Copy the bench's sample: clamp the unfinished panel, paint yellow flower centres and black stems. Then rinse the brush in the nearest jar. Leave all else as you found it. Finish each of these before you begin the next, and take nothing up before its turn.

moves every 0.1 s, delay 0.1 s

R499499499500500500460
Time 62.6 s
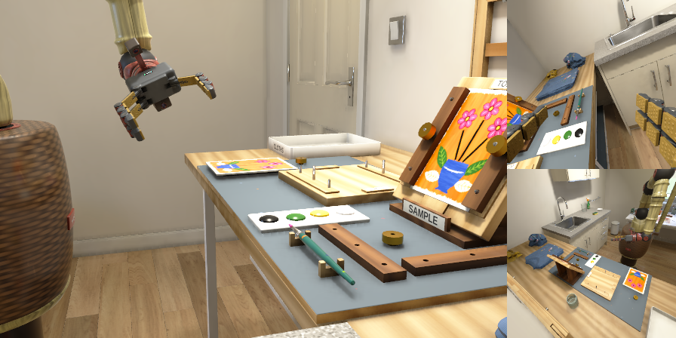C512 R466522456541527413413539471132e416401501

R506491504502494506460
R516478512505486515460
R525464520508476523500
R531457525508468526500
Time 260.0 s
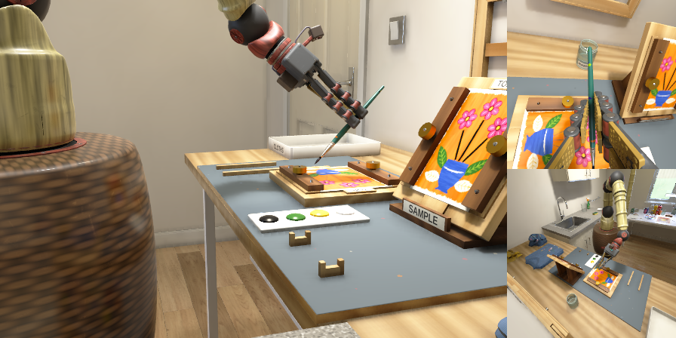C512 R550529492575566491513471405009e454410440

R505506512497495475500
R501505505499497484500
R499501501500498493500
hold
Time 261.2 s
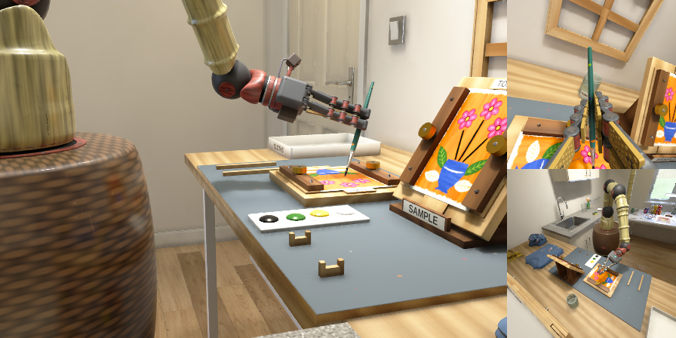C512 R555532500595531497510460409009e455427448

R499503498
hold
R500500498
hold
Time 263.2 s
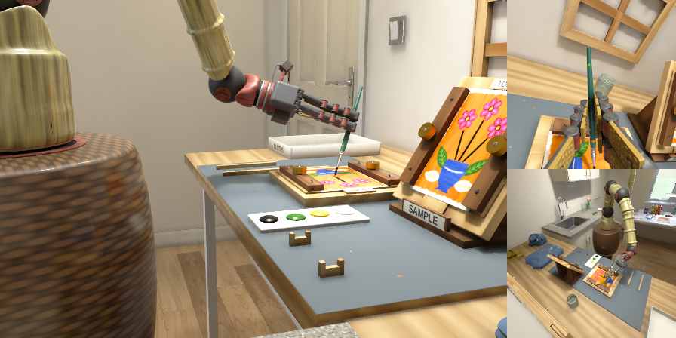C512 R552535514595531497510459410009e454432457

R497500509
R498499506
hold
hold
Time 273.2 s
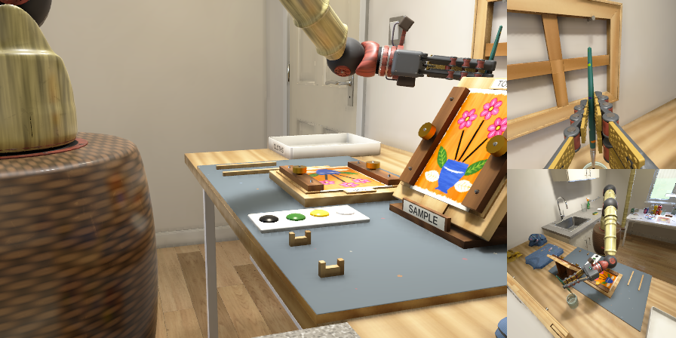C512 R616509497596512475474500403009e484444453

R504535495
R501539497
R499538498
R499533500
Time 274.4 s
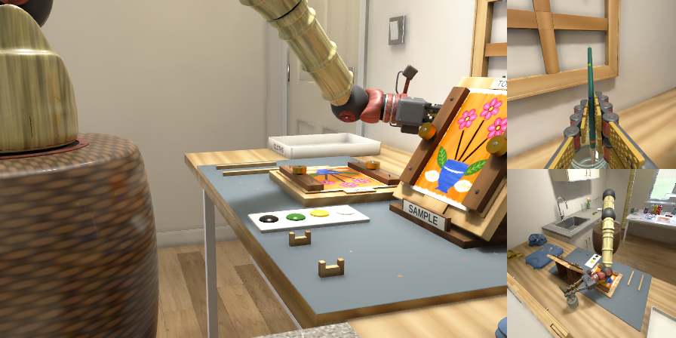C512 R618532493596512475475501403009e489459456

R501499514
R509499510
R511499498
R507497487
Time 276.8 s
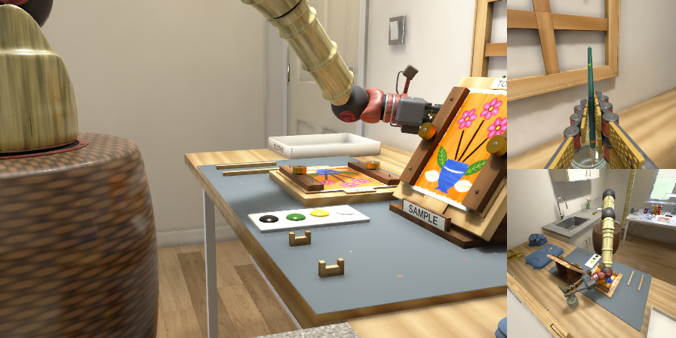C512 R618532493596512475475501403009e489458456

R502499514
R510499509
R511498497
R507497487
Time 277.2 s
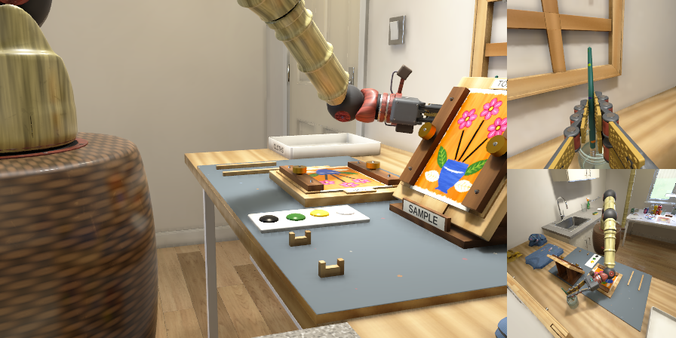C512 R618533498596511474474500403009e489460459

R497497483
R489497487
R488498499
R492499509
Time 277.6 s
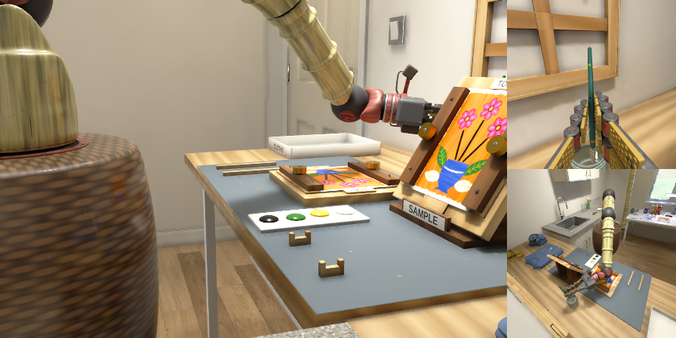C512 R619533494596512475475500403009e489458456

R500497509
R506496501
R506495496
hold
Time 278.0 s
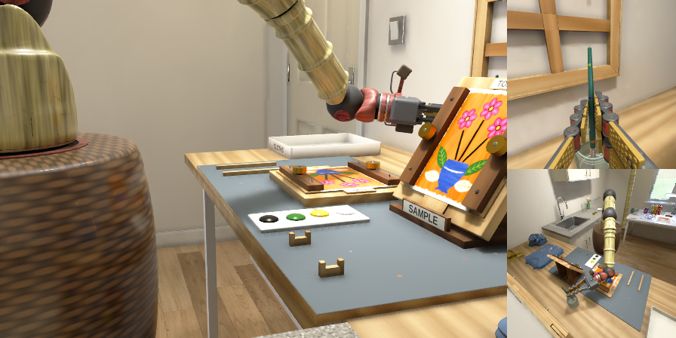C512 R617532496596512474474500403009e489459458

hold
R499498499
R500496499
R500482498
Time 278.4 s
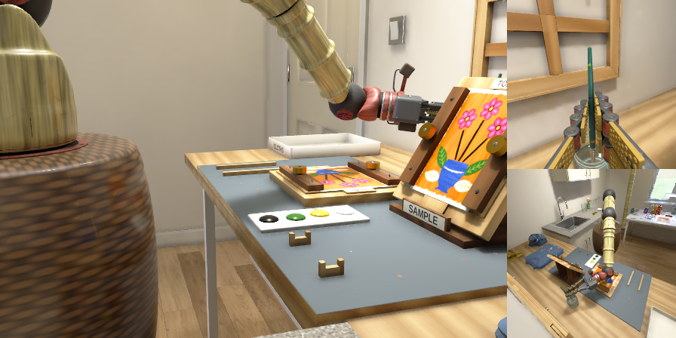C512 R618532496596512475474500403009e489458457

R499465498
R498451498
R494449497
R477462493
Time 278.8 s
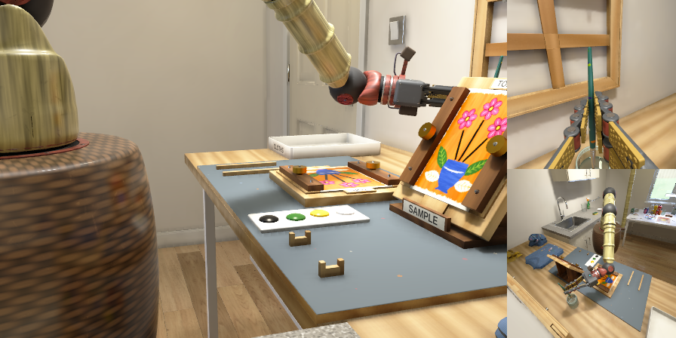C512 R618520496596511475475500403009e487450456

R456479488
R442492486
R439495486
R439498485
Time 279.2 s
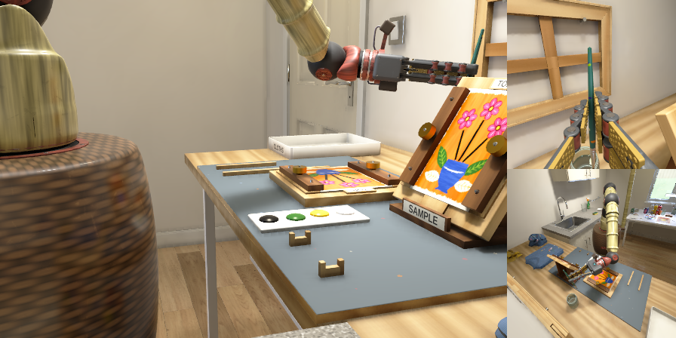C512 R606510493596512476475501403009e477436451

R440499484
R440499485
R439499485
R439498485
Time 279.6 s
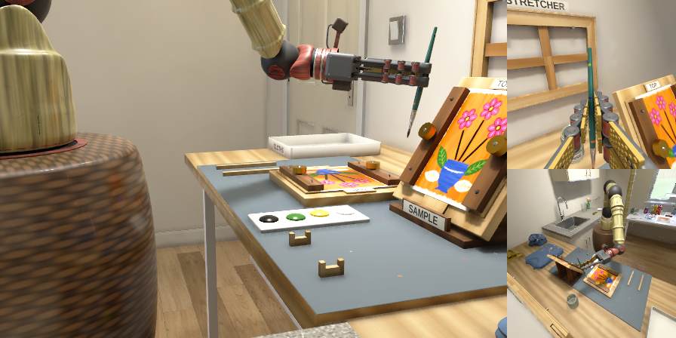C512 R578509487596511476475500403009e463426446

R439498485
R439498485e470491489
R440499484501502501500e470492487
R446503479503502503500e473490482
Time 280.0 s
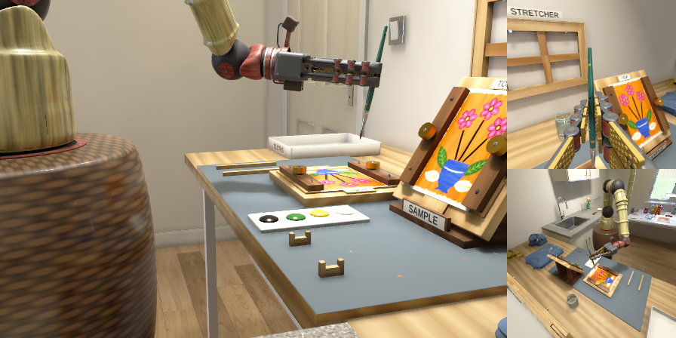C512 R553508481596511476475501403009e450420441

R455507472508502507500
R470519459515504513500
R483527448522506519500
R490531442525509523500
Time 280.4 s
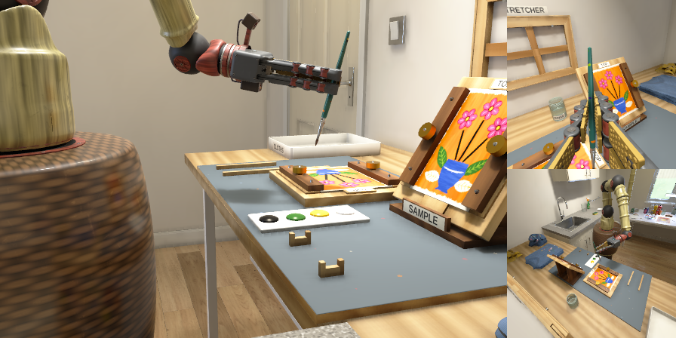C512 R535512470594523475473509404009e440413430

R490531442525511524500
R489530443523512524500
R489531444522514523500
R490530443520516523500
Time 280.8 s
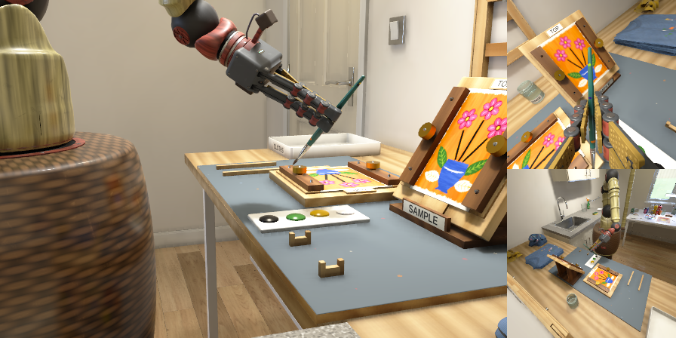C512 R530525447577560478454528416009e434404410

R490530443518517524500
R490529445517517524500
R490529446515518523500
R491526450512518521500
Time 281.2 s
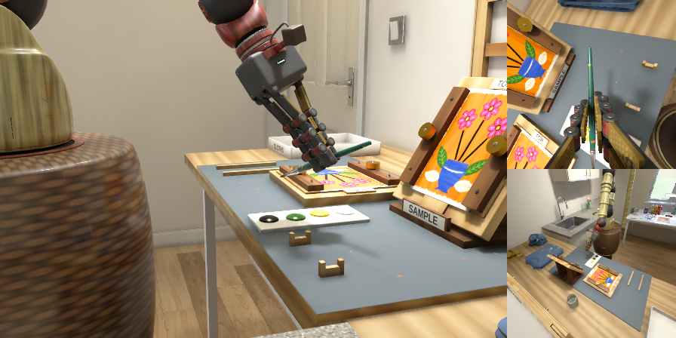C512 R526537427552584483430530435009e438395405

R492524454509516520500e555491496
R493522456507515519500
R491520458506515518500e550506485
R491517465505513516500
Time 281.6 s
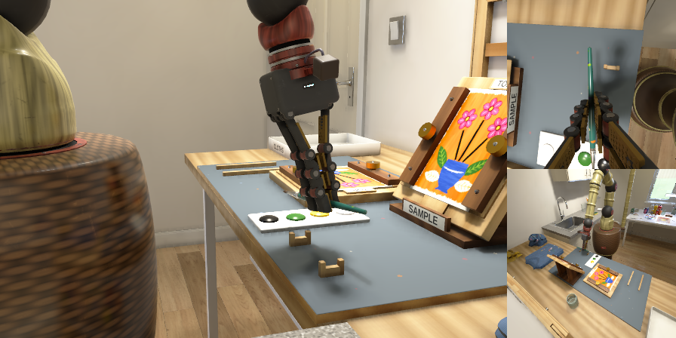C512 R523548408522597489410515458009e460389404

R495508481503508509500
R497502494
R498498501499500500500
hold
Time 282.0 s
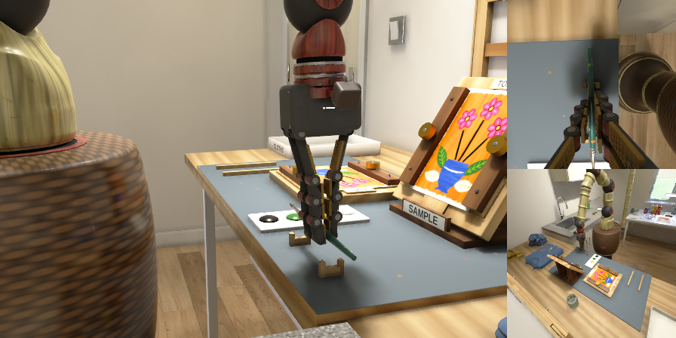C512 R521554396502600494404500474009e471391399

hold
hold
hold
hold
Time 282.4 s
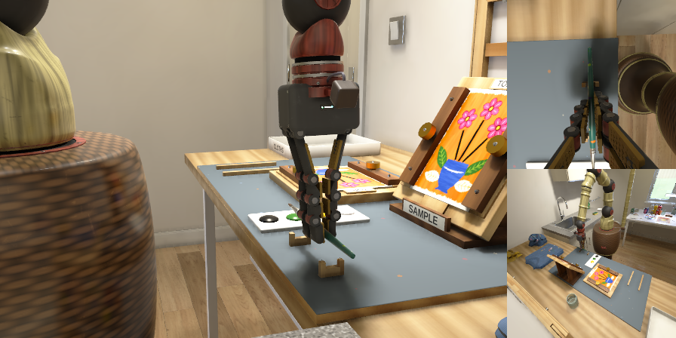C512 R521554396502600493404500473009e471391399

R498498501
hold
hold
hold
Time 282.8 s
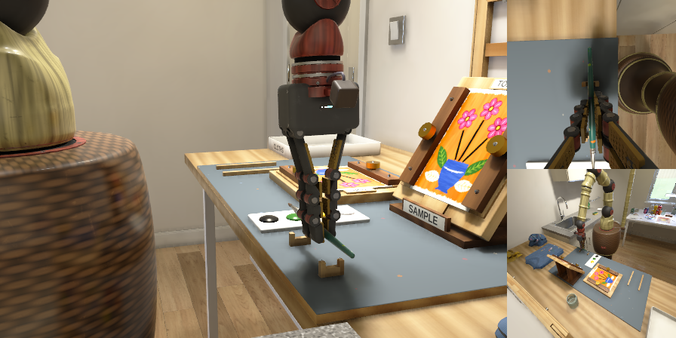C512 R520554397502600493404500473009e471391399

R500505499
R501511499501499500500
R500514500
R500512500501500500500
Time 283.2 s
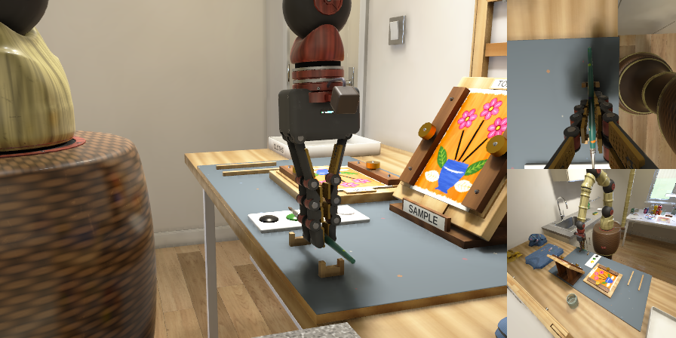C512 R521555397502600494404500473009e473392399

R499510500
R498509500500500500519
R498505500
R499501500
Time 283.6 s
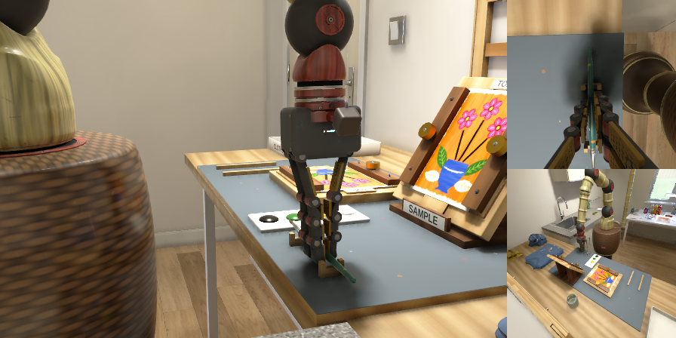C512 R521561397501600495404500473009e478396399

hold
hold
hold
hold
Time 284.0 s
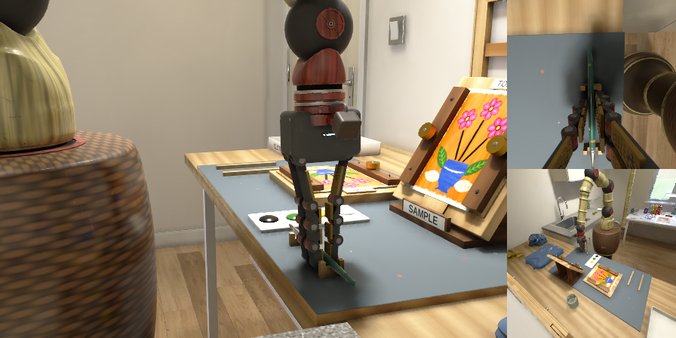C512 R521562396502600494404500472017e478396399

hold
hold
hold
R499483500
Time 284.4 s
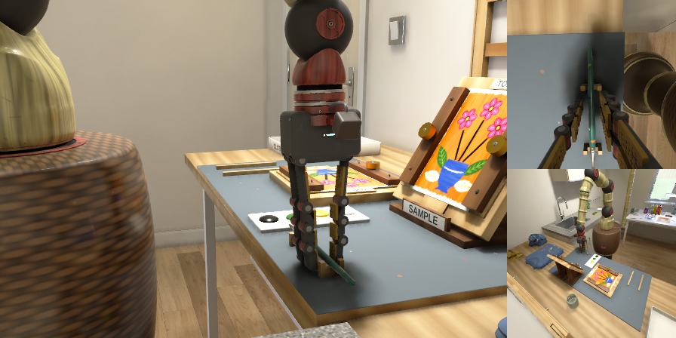C512 R521562396502600495404500472028e478396399

R499467503500500499540
R503459518498500494540
R507462536496500490540
R510466550494500487540
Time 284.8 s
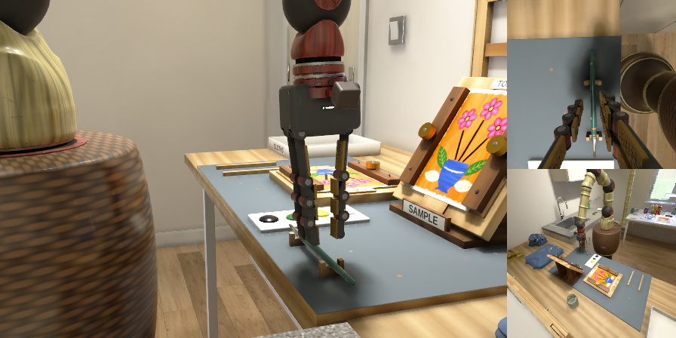C512 R521554397503600494404501473028e469390400

R512468554494500486540
R512469554494500486540
R512468553495500486540
R513468553495500485540
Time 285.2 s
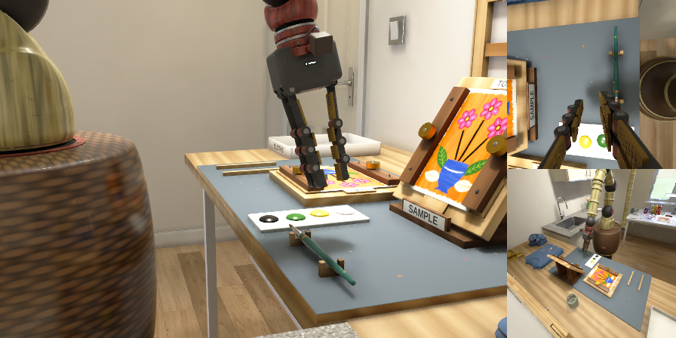C512 R526540417521597485406517471028e453387408

R513469552495500486540
R511473546495500488539
R509479536497500490500
R504488520499499494500
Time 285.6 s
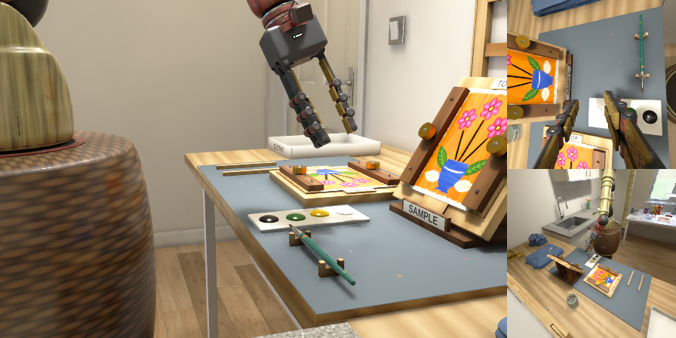C512 R531528439540589477411533469043e445389414

R501494505
hold
hold
R500499499500500500500
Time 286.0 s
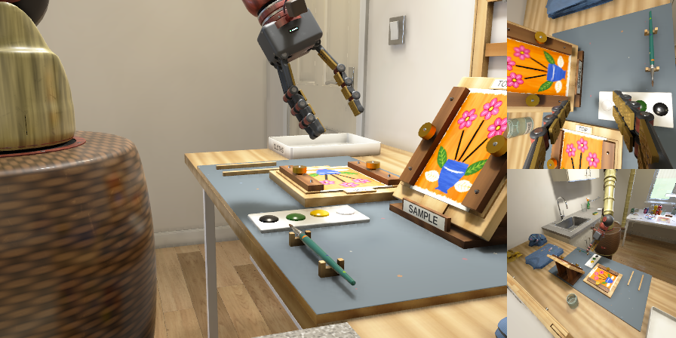C512 R533524446547585475414538467071e445390415

hold
hold
hold
hold
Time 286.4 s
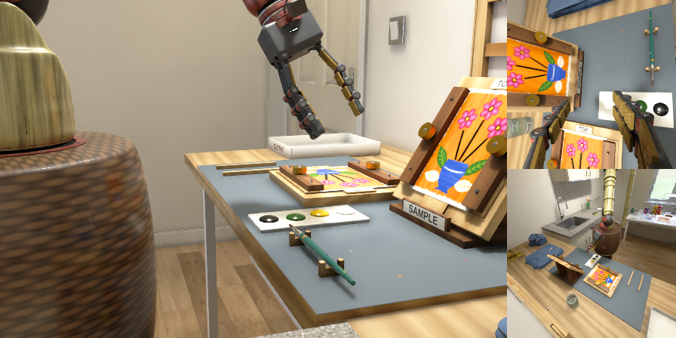C512 R533524447547585475414538467070e445390416

hold
hold
R500499497
hold
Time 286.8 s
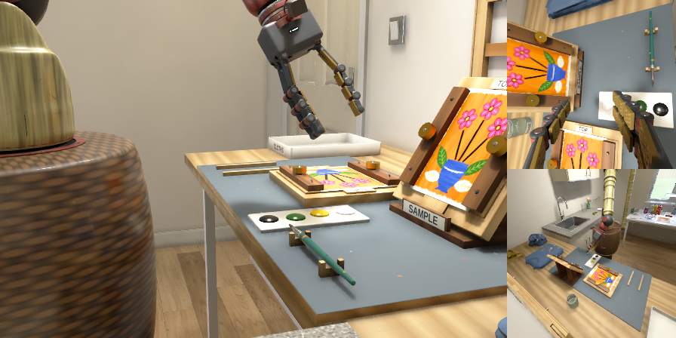C512 R533524447547585475414538467070e445390415

hold
hold
hold
hold
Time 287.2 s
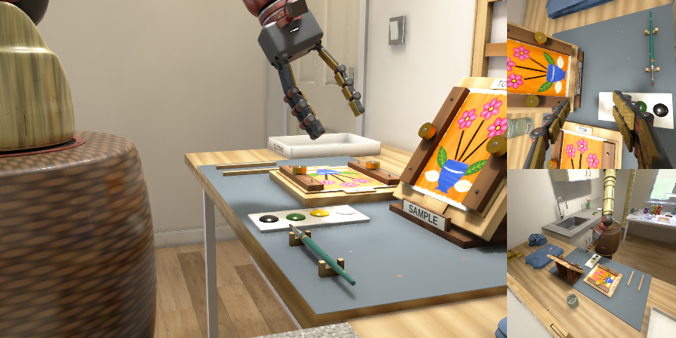C512 R533524446547585475414538467071e445390415

hold
hold
hold
hold
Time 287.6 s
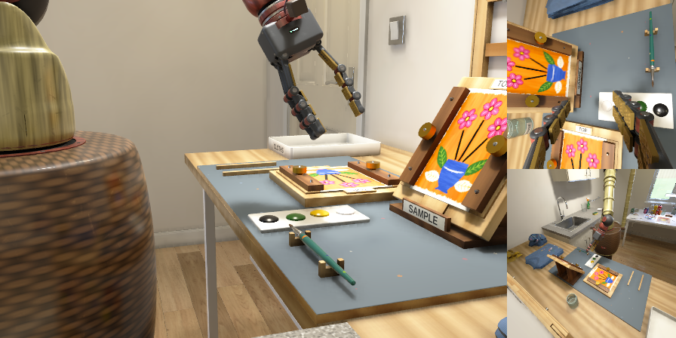C512 R533524446547585475414538467071e445390415

hold
hold
hold
hold
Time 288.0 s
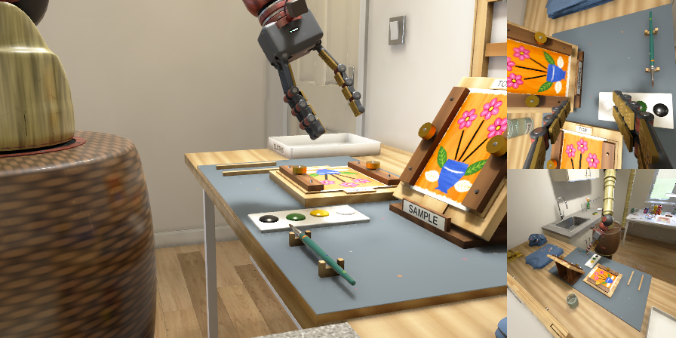C512 R533524446547585475414538467071e445390415

hold
hold
hold
hold
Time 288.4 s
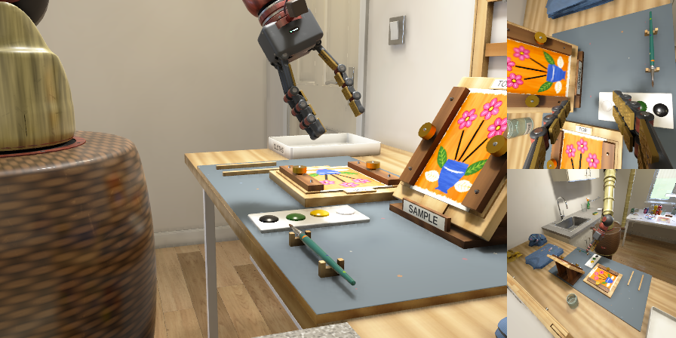C512 R533524446547585475414538467071e445390415

done
